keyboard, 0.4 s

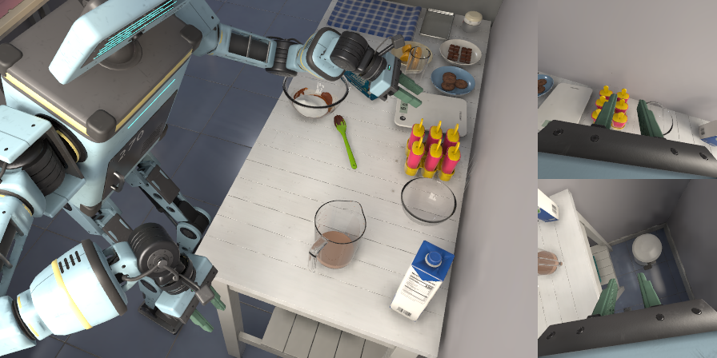R -114 857 330, 39 90 -18, -45 1 -89, 36. L 358 783 856, 84 50 -20, -25 3 -97, 36. Base. Camera 1057, -1 79 61, 100 1 0

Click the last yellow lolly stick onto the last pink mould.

L> r8
